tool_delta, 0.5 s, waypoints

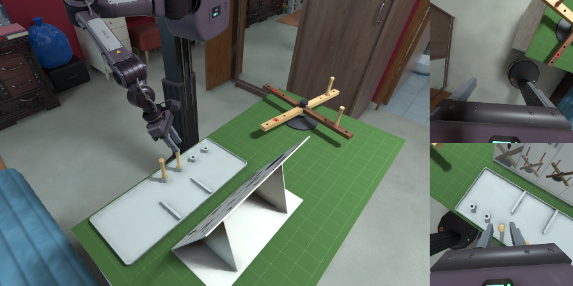R -136 625 693, 42 90 -4, -8 0 -100, 36. L 394 400 1461, 0 100 0, -49 0 -87, 110. Base. Camera 761, 0 67 75, 100 0 0

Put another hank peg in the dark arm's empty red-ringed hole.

R488499531 L500500500500500500500 B500500500
